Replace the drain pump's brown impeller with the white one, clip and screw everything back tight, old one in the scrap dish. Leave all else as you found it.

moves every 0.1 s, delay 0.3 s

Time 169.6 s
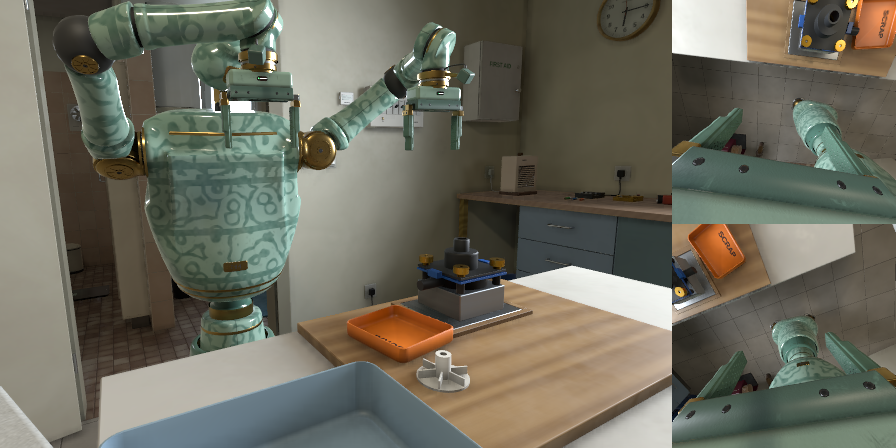C509 R466494441500600500407500464110e395450433 L553496482501600500407501463110e546448553

hold
B501500500
B503501501
R500500500 L500500500 B506502502
B509503502
B513504503
B516505503
B518506504
B520507505
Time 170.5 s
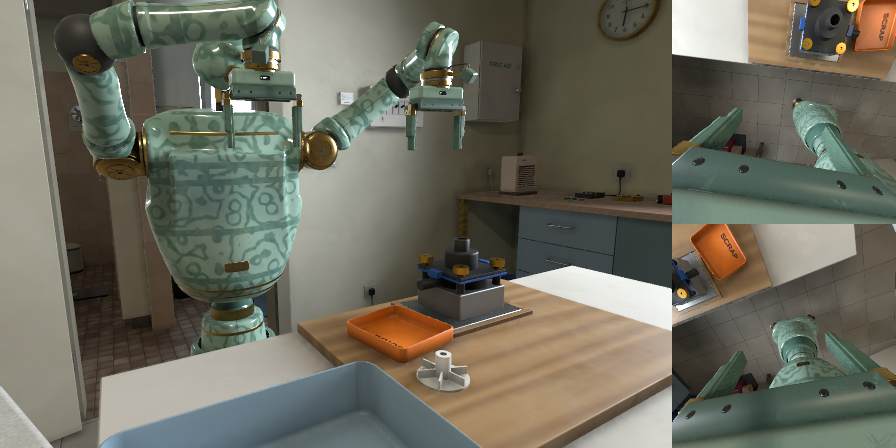C509 R468494439500600500407500464110e397451431 L555496481500600500407501462110e548448552

B522507506
B524507506
L499499500 B526508506
B527509506
B528509506
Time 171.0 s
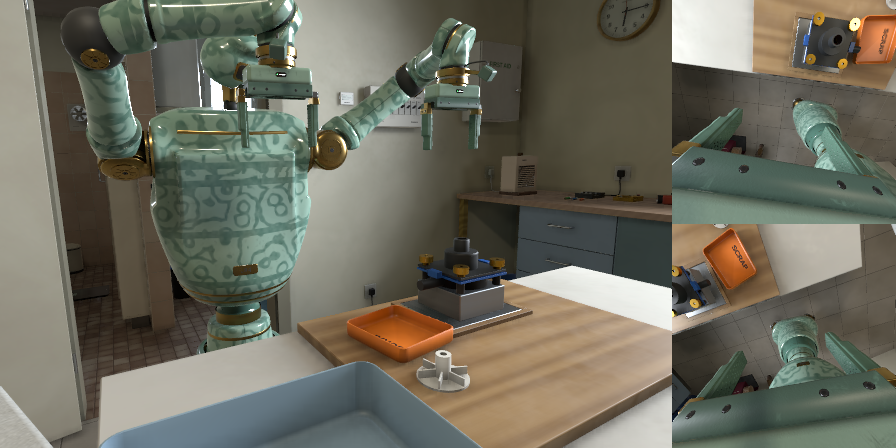C509 R476494432500600500407500462110e406451423 L563496475500600500408501461110e554448546

B528509506
B528509506
B528509507
B527509507
B526508506
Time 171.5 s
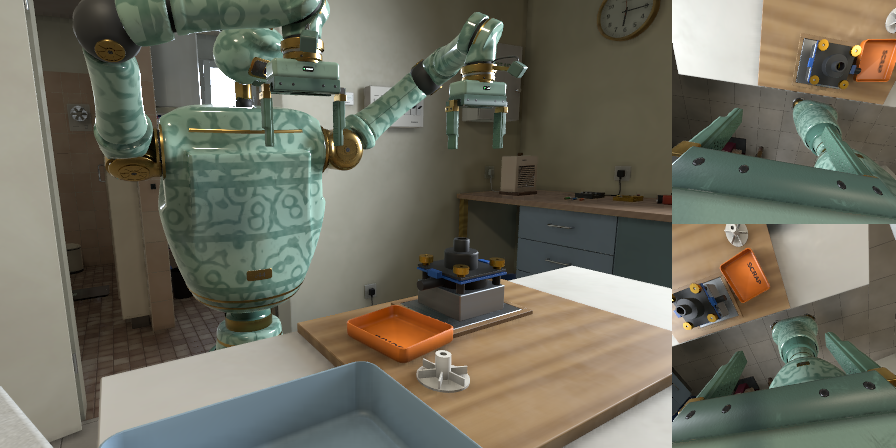C509 R488494421500600500408500460110e418451411 L574496466500600500409501459110e563448537

R499499501 B524508505
B523507505
B521507505
B519506505
B516505504
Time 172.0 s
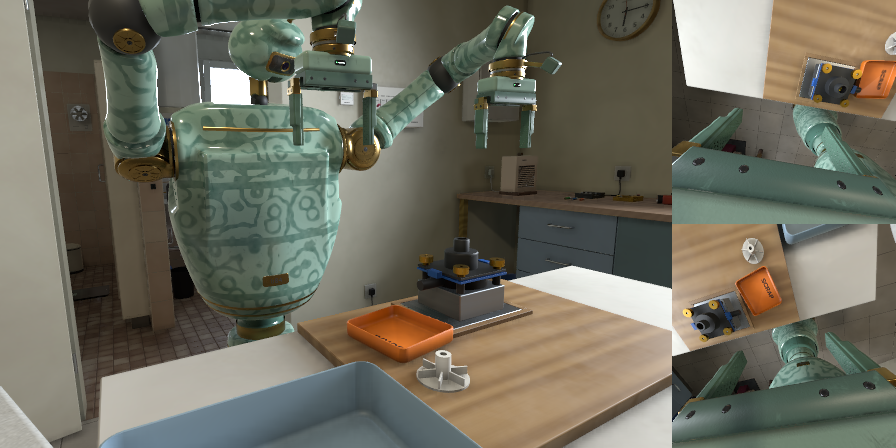C509 R500494411500600500409500458110e430450399 L585496458500600500410501457110e573448529

B513504503
B510503502
B506502501
B503501501
hold
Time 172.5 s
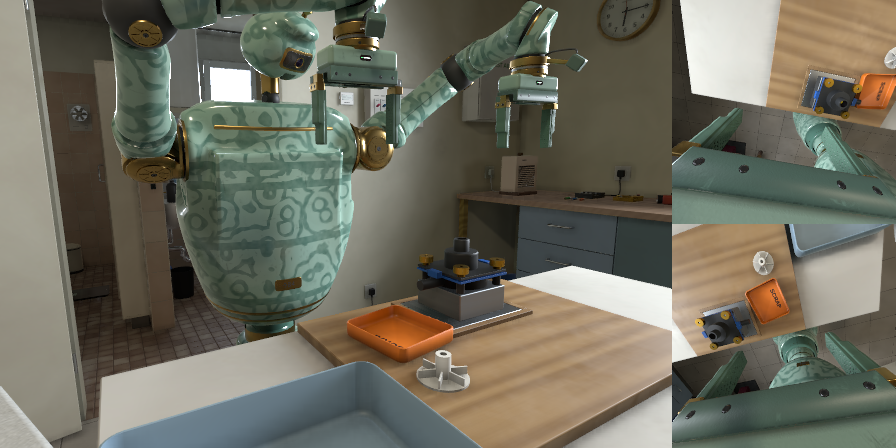C509 R508494405500600500410500456110e438450392 L592496453500600500411501455110e579448523

hold
hold
hold
R498499499
R492498495500503500500
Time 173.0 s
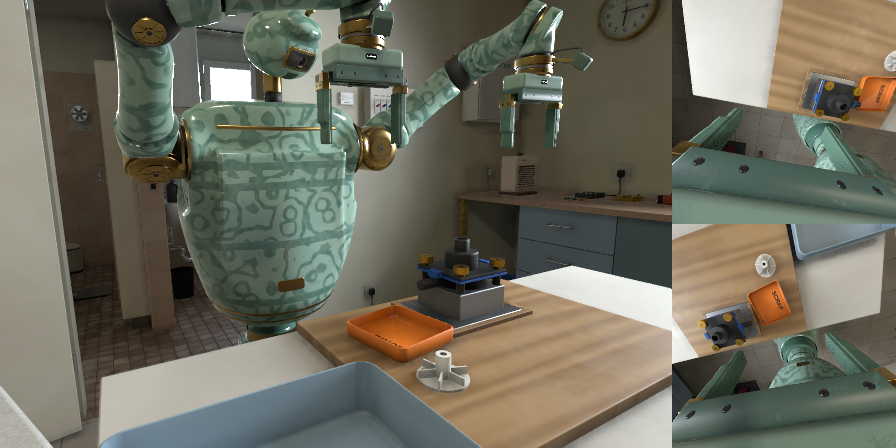C509 R510494404500600500410500456110e440450390 L593496452500600500411501455110e580448522

R481496486500508500500
R468495477500513500500e469504487
R456494471499518500500e458506485
R447495468499521500500e449509485
R441497470500523500500e444511488
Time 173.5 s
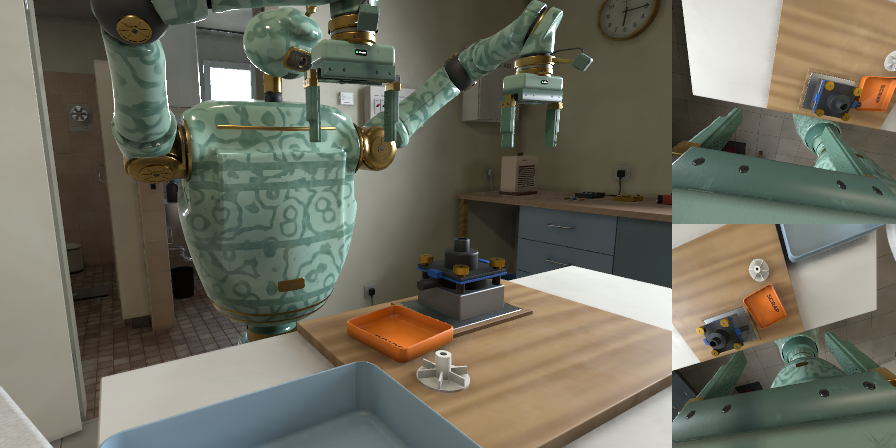C509 R505493400500600500407500463110e436450389 L594496452500600500411500455110e580448522

R438501474500524500500e442512493
R440503479500523501500e445512498
R448504484500521501500e452513501
R459504491500517501500e464512502
R472504495500511501500
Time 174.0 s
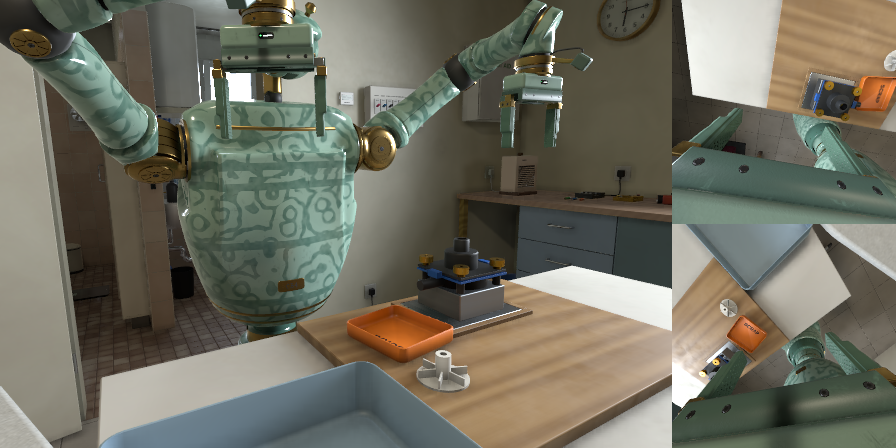C509 R476493384501600500400501503110e409456381 L593496452500600500411500455110e580448523

R487501498500505501500
R496500500
hold
R500500500500500500500
hold
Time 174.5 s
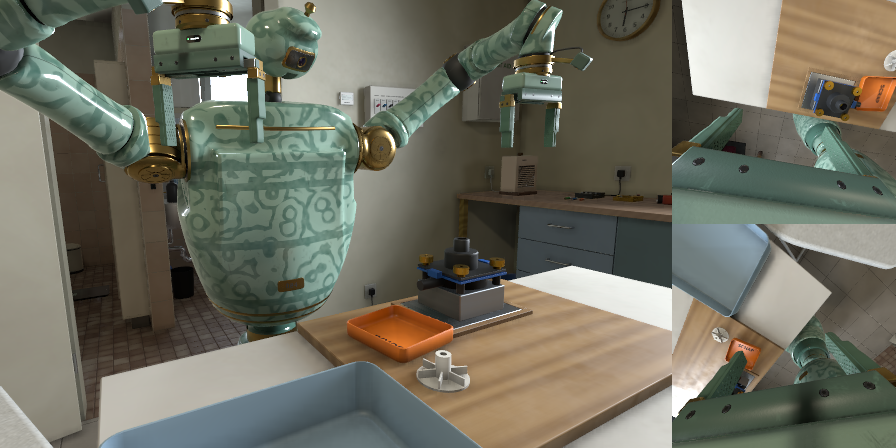C509 R460494379500600500403500524110e392461381 L593496452500600500411501455110e580448523

L500500501
L501501504
R500499501 L503503509500500501500
L504506514499500502500
L505510518499501503500
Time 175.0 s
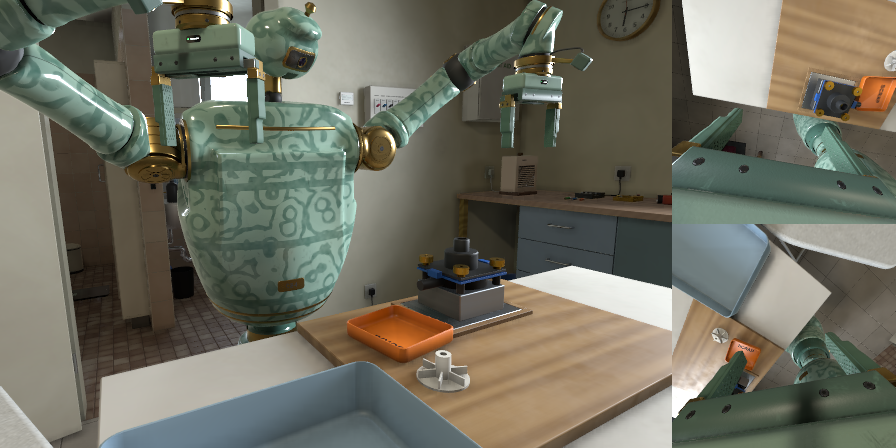C509 R460494379500600500403500524110e392461381 L593496452500600500411501455110e580448523

L505514521499502504500
L503519522499503505500e506524521
L499523521499505506500
L494527517498507507500
L490530511498510507500e511540514
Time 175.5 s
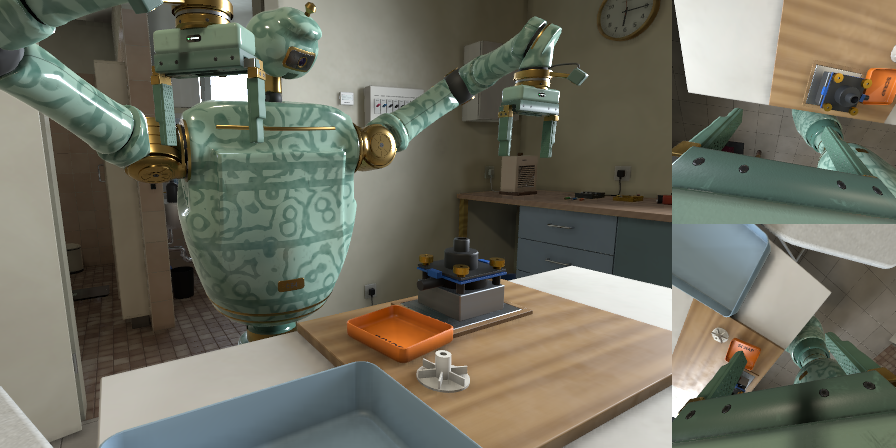C509 R461494379500600500403500524110e392461381 L596501461495600498410495457110e583455530

L485532505498514506500e513544506
L479532498497518506500e514546498
L474529491497521505500e514544491
L471524485497523503500e515540482
L469520481497525500500
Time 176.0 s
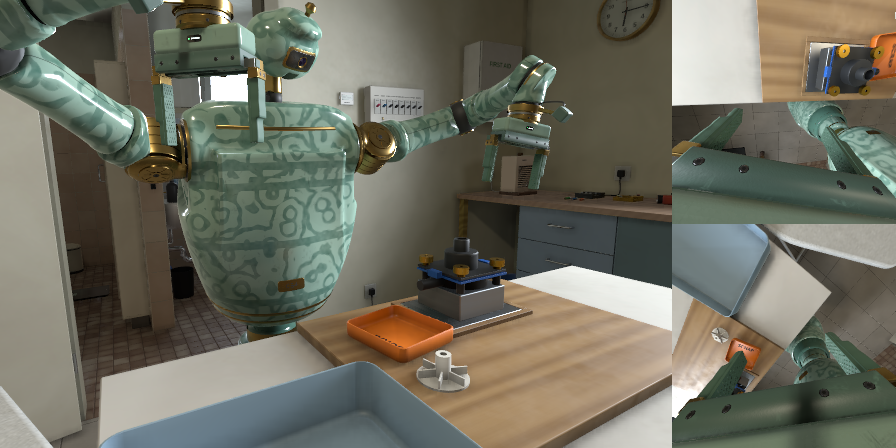C509 R461494379500600500403500524110e392461381 L590517467482598496405482475110e587474539

L468515479496526498500e513529468
L468510479496526497500e510520465
L470505480497526495500e509512463
L472503481497525493500e507506462
L476500483497523492500e505501465
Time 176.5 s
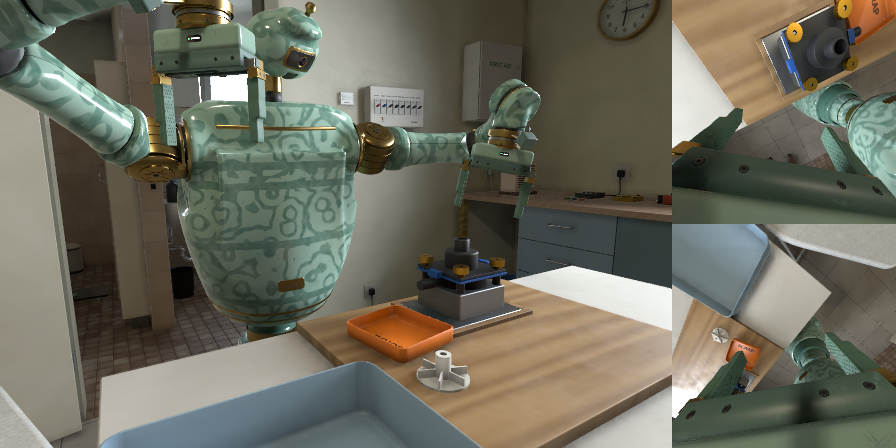C509 R461494379500600500403500524110e392461381 L575529457479598499404480520110e595495528

L481498487497520492500e503497471
L484497490498517492500e502495474
L488498493498514493500e501495481
L492498495498510495500e500496487
L495498497499505497500e500498491
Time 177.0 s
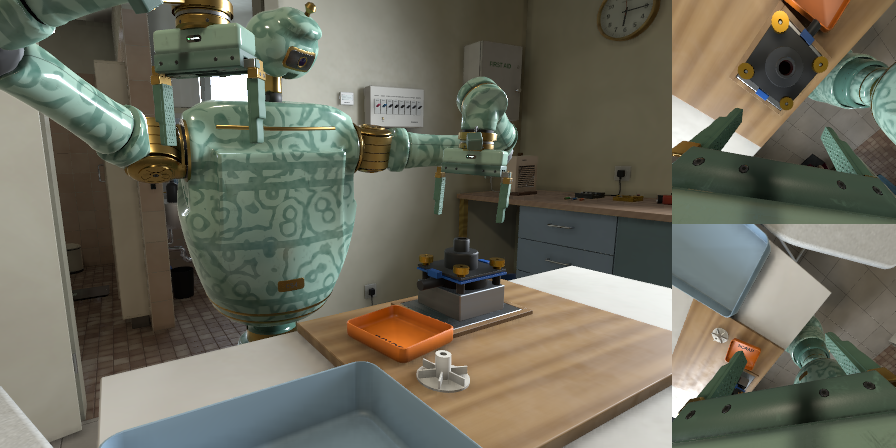C509 R461494379500600500403500524110e392461381 L564530449492600501417492556110e599498509

L498499499500502499500e500498496
hold
hold
hold
hold
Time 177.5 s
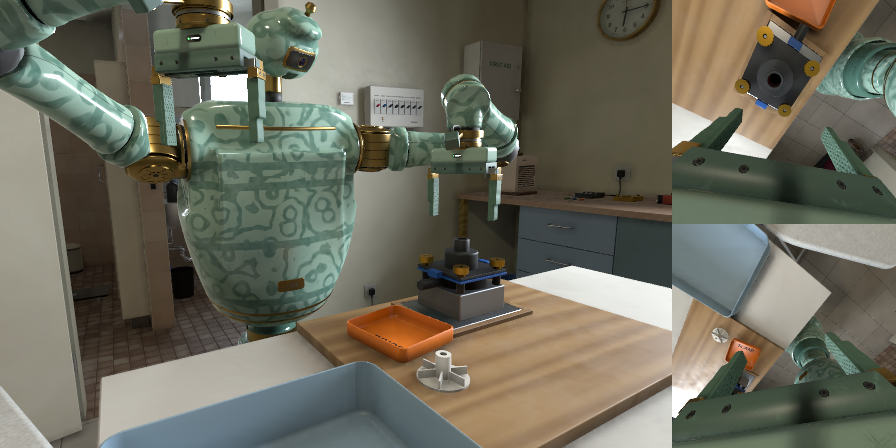C509 R461494379500600500403500524110e392461381 L560529446500600500427500569110e599496502

R500501500
Re499498500 Le499498502
Re498495500 L500501500e498495503
Re497493501 Le498493504
R499501501e497493501 L499501501e497493504
Re497492501 Le497492505
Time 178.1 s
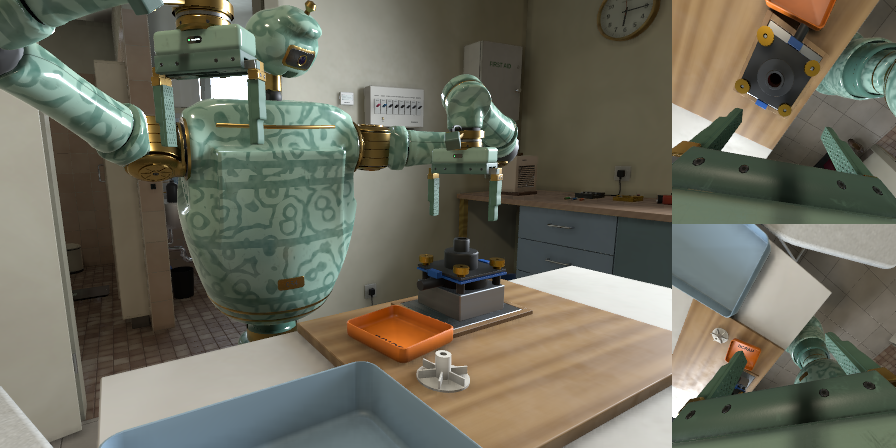C509 R461494379500600500403500524110e392460381 L560529446500600500427500568110e599495503

Re497491501 Le497491506
Re498491501 Le497491505
Re498491501 Le497491505
R500500500e498492501 Le497491505
Re498491501 Le497490505
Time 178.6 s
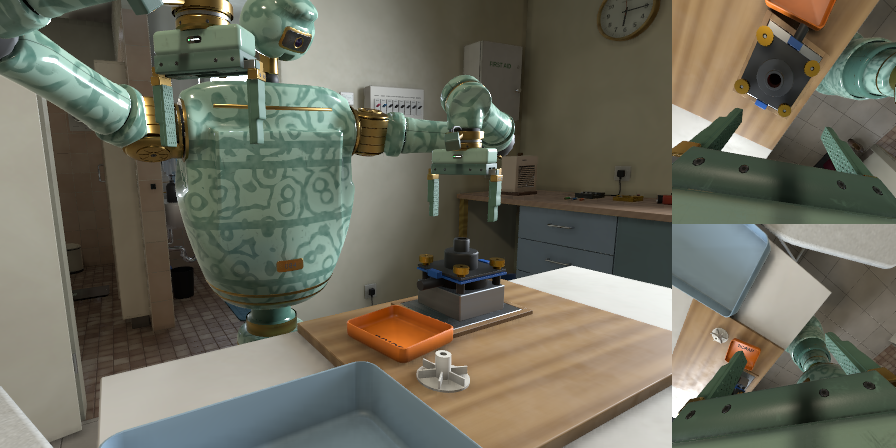C509 R461495379500600500403500524110e391456382 L560529446500600500427500568110e597491505

R500499501e498491501 Le497490505
Re498492501 L499499501e497492504
R500499500e499495501 Le498495503
Re500498500
R500499500 L500499500
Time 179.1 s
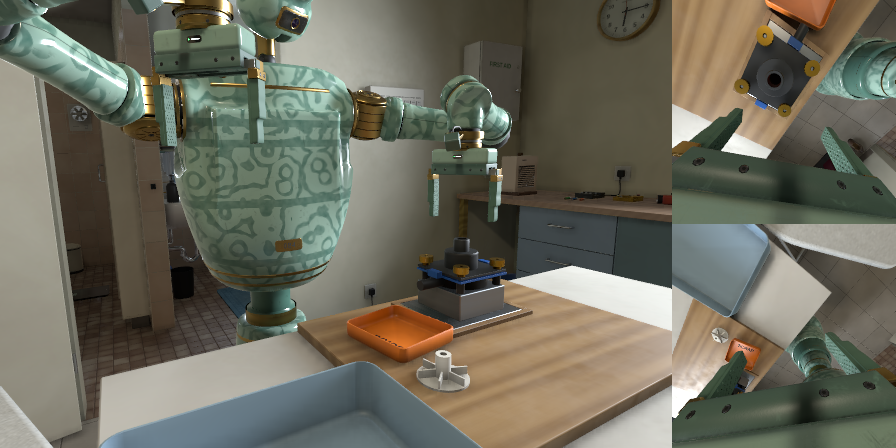C509 R461494379500600500403500524110e390451382 L560529446500600500427500569110e596486507

hold
hold
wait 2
L501504502500508500460
L502509503500516500460
L502512504500520500460
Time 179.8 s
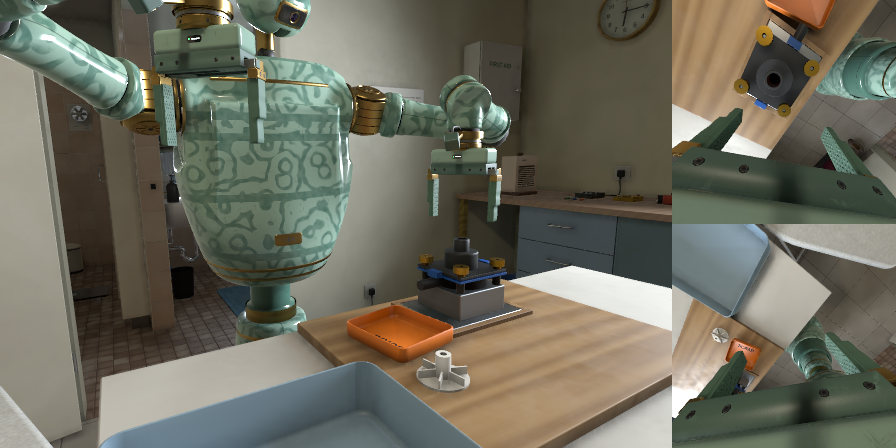C509 R461494379500600500403500524110e390450382 L560529446500600500427500569110e595484508

L501512504500520499465
L501515503500520499500
L500519502500519500500
L500525501500519500500
L500528500499520500500
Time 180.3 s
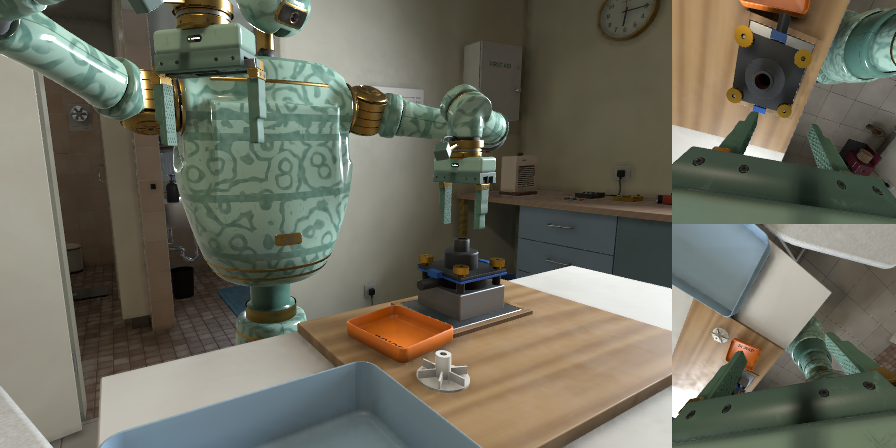C509 R461494379500600500403500524110e390450382 L561533447500600500444500583070e595487510

L499524500499520500500
L499516501500522500500
L500508501500531500500
L500503500500540500500
L500500500500545499500
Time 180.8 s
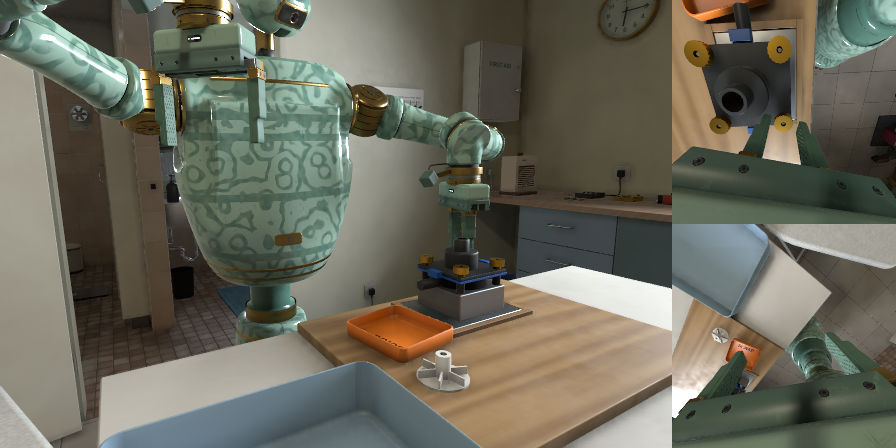C509 R461494379500600500403500524110e390450382 L561546448500600500481500598036e593494512

L500499501499547499500
L500499501499547500500
L500499501500547500500
L500500500500547500500
L500500500500544500500
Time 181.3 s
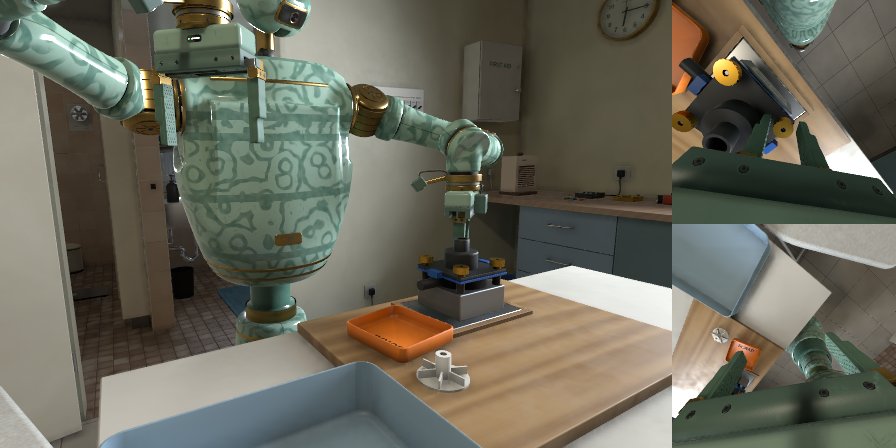C509 R461494379500600500403500524110e390450382 L561549448500600500551500586036e592496512

L499499500500528500500
hold
hold
L500500500500500500464
hold
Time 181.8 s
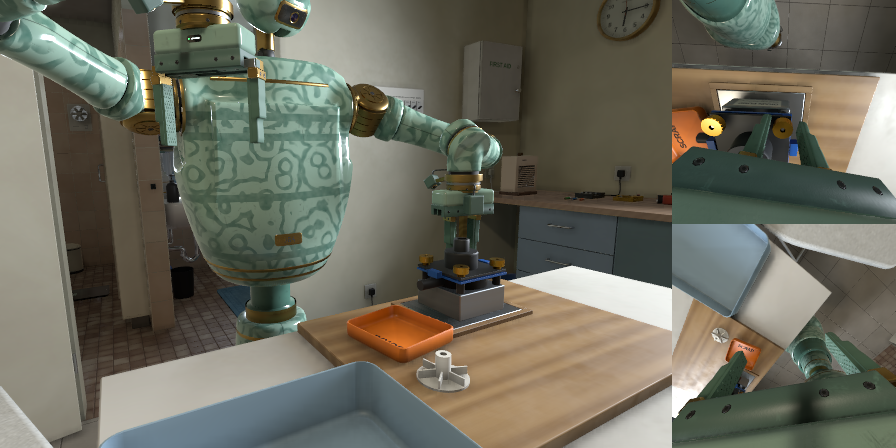C509 R461494379500600500403500524110e390450382 L561548448500600500596500528036e592497513

hold
hold
L500500501500496500500
L500500501500477500500
L500500501500456500500
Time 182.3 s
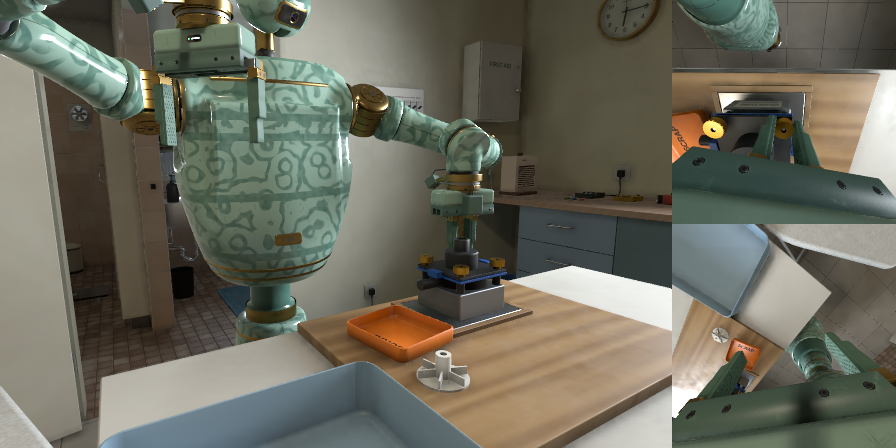C509 R461494379500600500403500524110e390450382 L561548448500600500596500527023e592497513

L500500501500445500500
L501500501500443500500
L501500501500444500500
L501500501500444500500e500499500
L501500501500443500500
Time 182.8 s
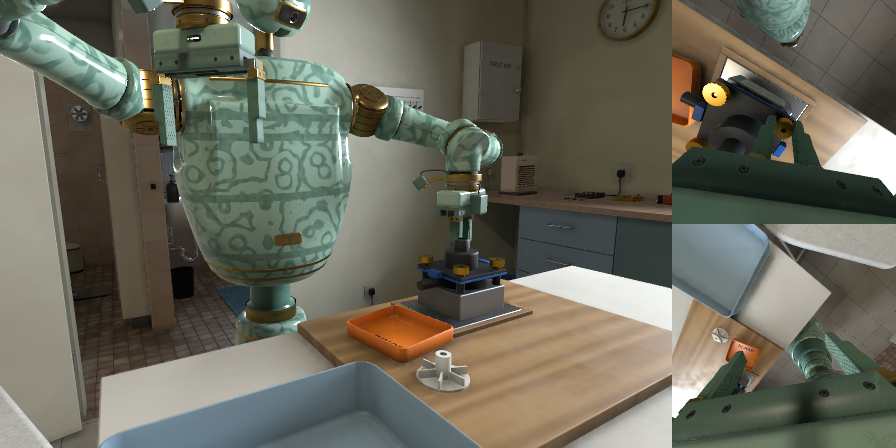C509 R460494379500600500403500524110e390450382 L561548448500600500561500579023e592496512

L501500501500444500500
L501500501500444501500
L501500502500443501500
L501500502500443500500
L501500502501444500500
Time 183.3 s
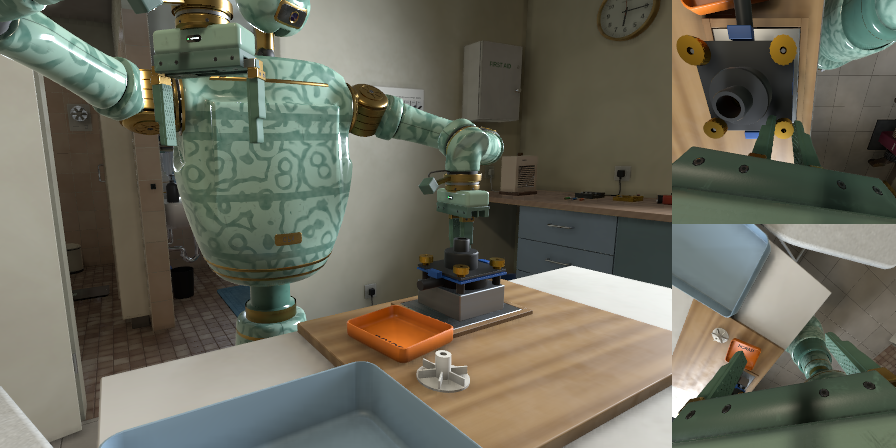C509 R460494379500600500403500524110e390450382 L561548447500600500464500593023e593494512

L500500502500444500500
L500500502500443500500
L500500502500444501500
L500500502500443501500
L500500502500444501500
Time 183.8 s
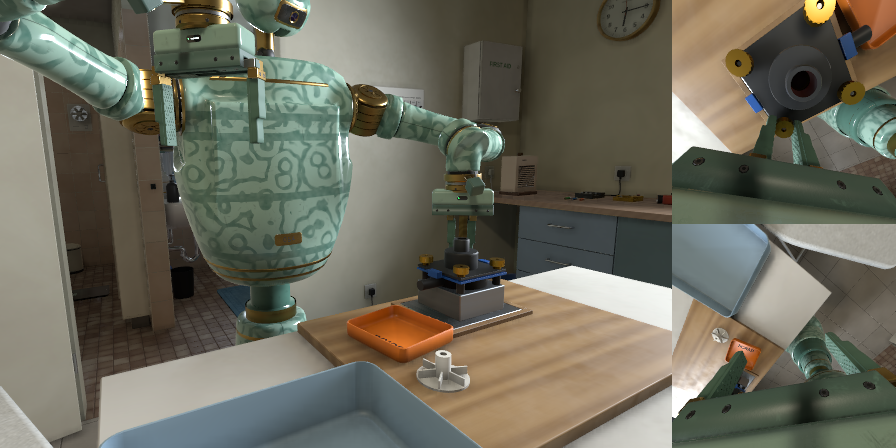C509 R461494379500600500403500524110e390450382 L561548447501600500401501517022e593492512

L500500501500443501500
L500499501500443501500
L500499501500443501500
L500499501499443501500
L500499501499448501500
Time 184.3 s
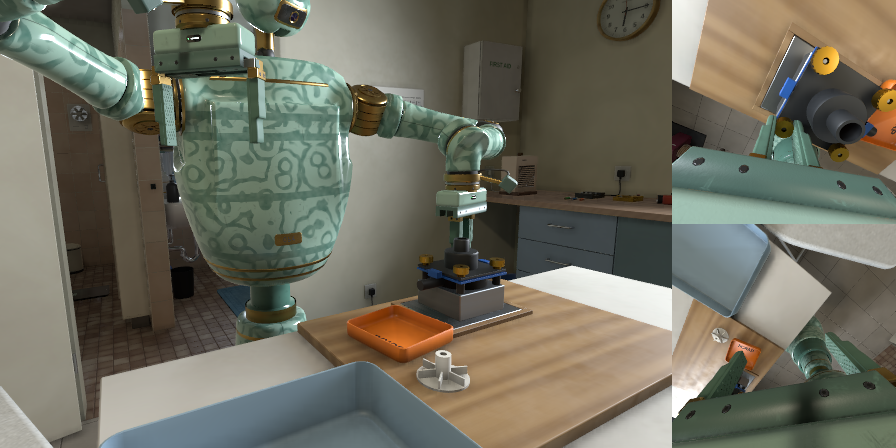C509 R460494379500600500403500524110e390450382 L561548448501600500435501424022e594490511

L500500501500466500500
L500500501500487500500
hold
hold
L500500501500522500510
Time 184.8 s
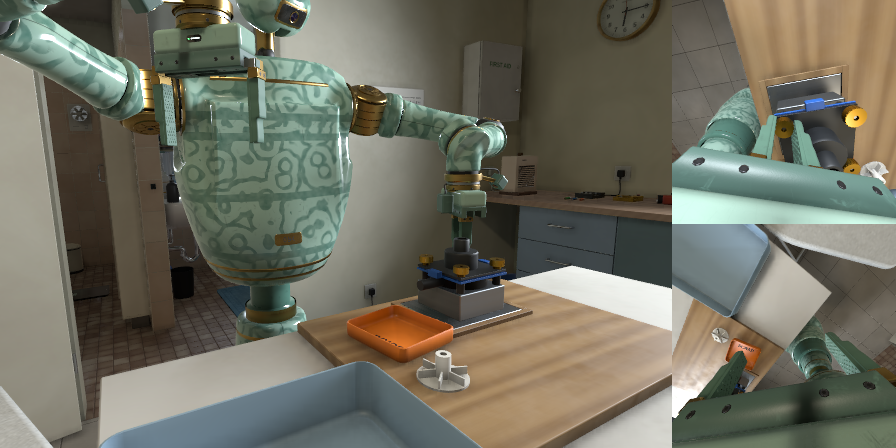C509 R461494379500600500403500524110e390450382 L561548448500600500511500401022e594489511

L500500501500545500508
L500499501500555500500
L499499501500556500500
L499499500500555500500
L500500500500556499500
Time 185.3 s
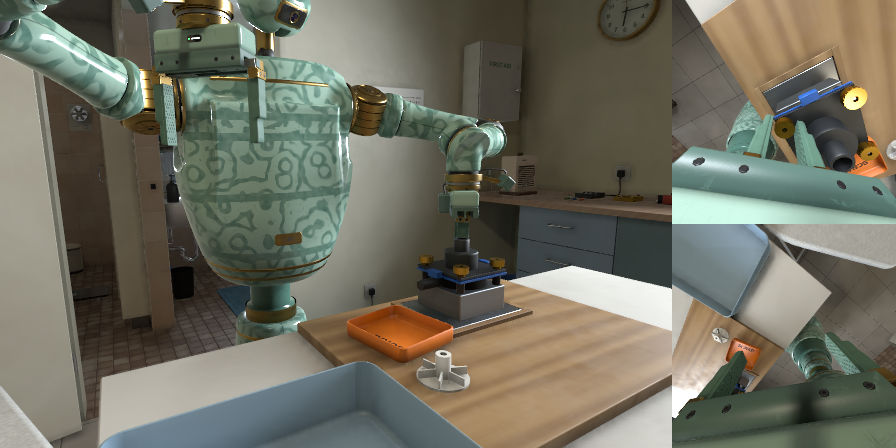C509 R461494379500600500403500524110e390450382 L561548448500600500470500405030e594489511

L500500500500556499500
L500500500500555500500
L500500501500556500500
L500499500500555500500e498507502
L500499500500555499500
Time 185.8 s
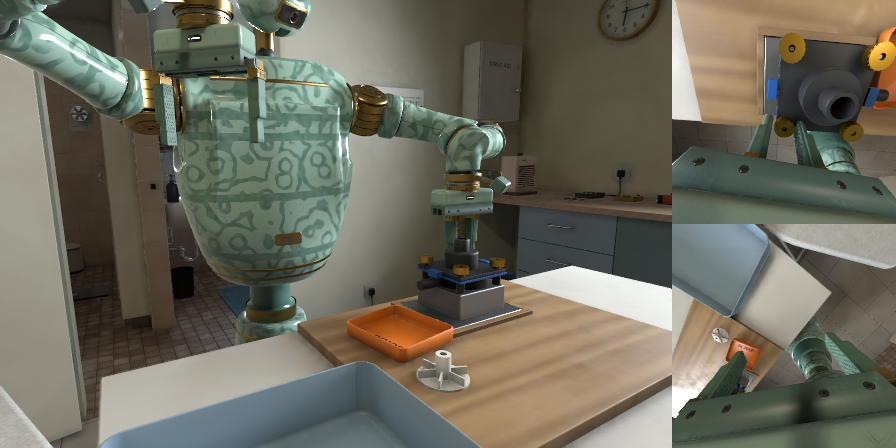C509 R461494379500600500403500524110e390450382 L561548448500600500403500476030e594490511

L500500500500555499500
L500500501500556499500
L500500501500555500500
L499500500500556500500
L500500500500555500500
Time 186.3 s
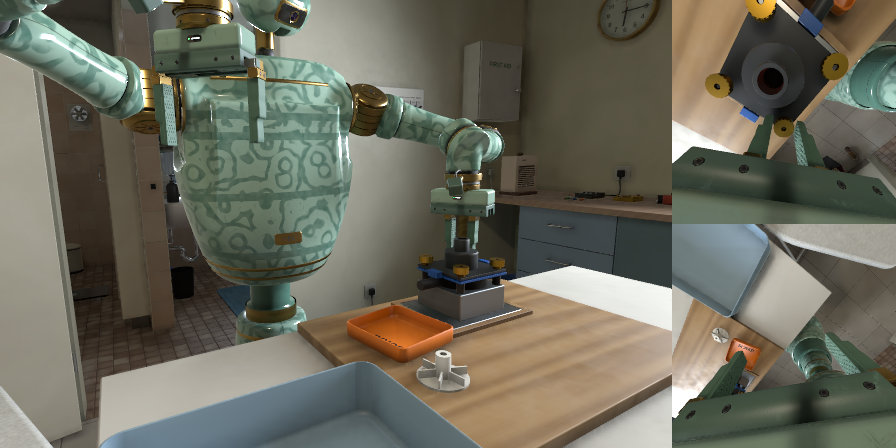C509 R461494379500600500403500524110e390450382 L561548448500600500428500570030e593493512

L500499501500556499500
L500499501500555499500
L499500500500555500500
L500500500500555500500
L500500500500556500500
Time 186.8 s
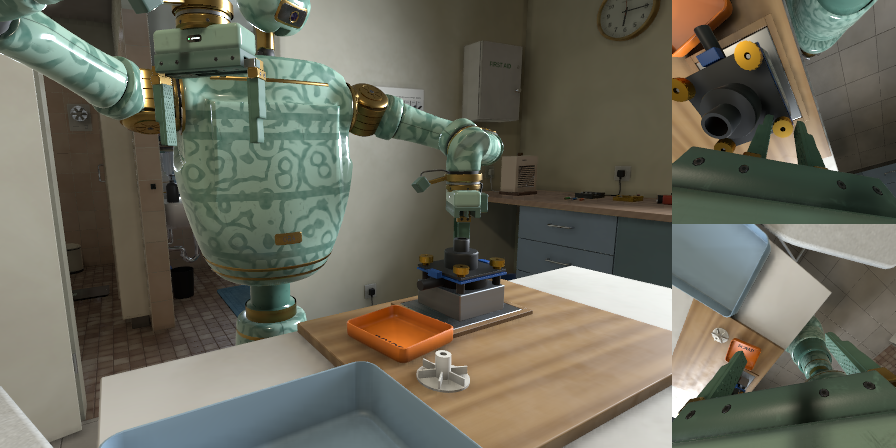C509 R461494379500600500403500524110e390450382 L561548448500600500512500599030e592495512

L500500501500555500500
L499500501500555500500
L500499500499555500500e498507503
L500500500500555500500
L500500501500555500500
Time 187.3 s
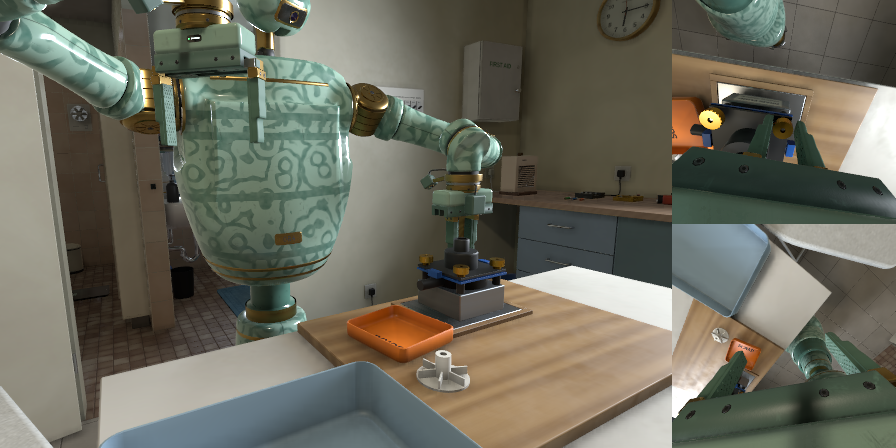C509 R461494379500600500403500524110e390450382 L561548448500600500595500532030e592497512

L500499501500556499500
L500499501499548500487
L500500500500510500500
L499500500500469500500
L499500500500449500500
